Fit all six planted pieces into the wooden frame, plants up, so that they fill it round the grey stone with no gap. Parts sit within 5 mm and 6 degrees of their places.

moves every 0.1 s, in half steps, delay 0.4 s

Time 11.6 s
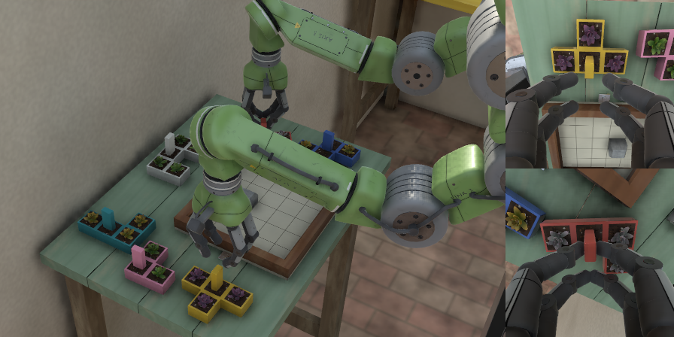C540 R512727561500600501400500493006t518490646i518512646m482505645r482495645e585677538 L492721457500600500414500551025t518521647i518479647m482479647r482521647e565678440

R520494442500412500500
R520500442500412500500
R520498442501412502500
R520498442501412502500
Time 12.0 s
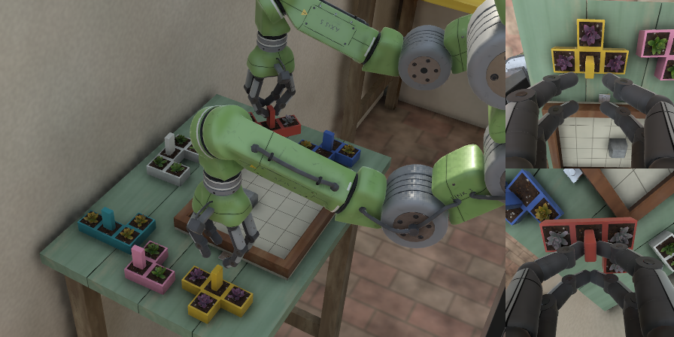C540 R515716553499600501412500453006t518490646i518512646m482505645r482495645e589672535 L492721457500600500414500551025t518521647i518479647m482479647r482521647e565679440

R523500443500410500500
R523500443498410501500
R520498442498412501500
R521498444498412501500
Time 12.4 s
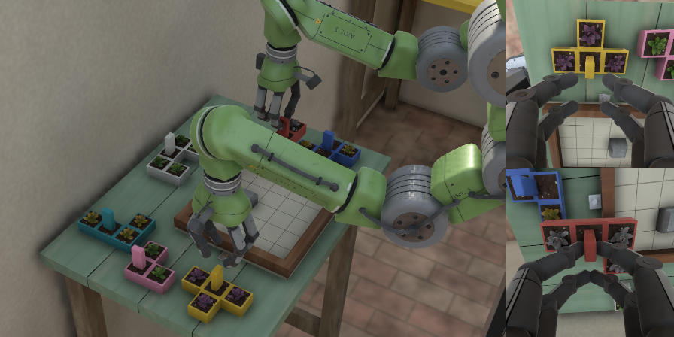C540 R519716541498600501457500410006t518490646i518512646m482505645r482495645e595672531 L492722457500600500414500551025t518521647i518479647m482479647r482521647e565679440

R521498444498412501500
R521500444498412501500
R521500446500416500500
R518498454500428500500
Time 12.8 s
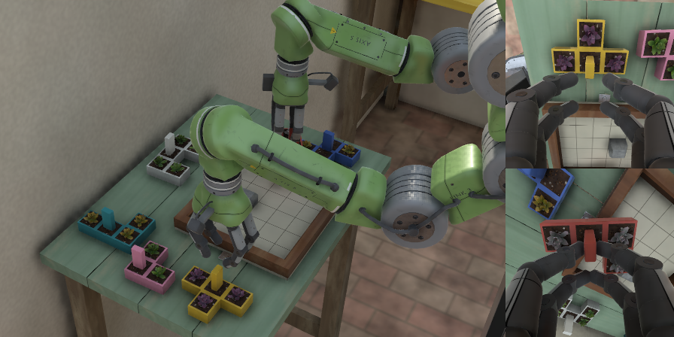C540 R523716529497600499520500402006t518490646i518512646m482505645r482495645e600670529 L492721457500600500414500551025t518521647i518479647m482479647r482521647e565679440

R515500463498444501500
R507508478498466501500
R506520492
R504522499500496500500
